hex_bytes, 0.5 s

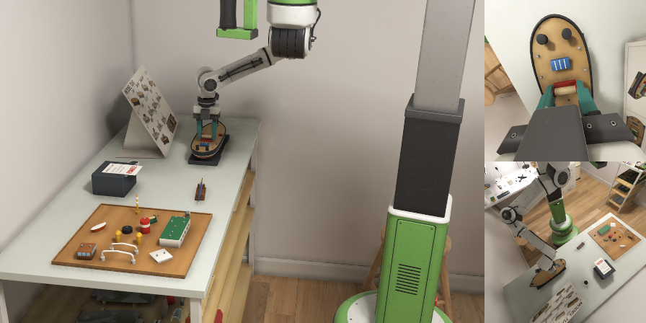R -120 766 2069, 0 100 0, -99 0 14, 43. Base. Camera 1692, 1 39 92, 100 -2 0

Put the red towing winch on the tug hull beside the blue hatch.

80080182E800800800611800800800
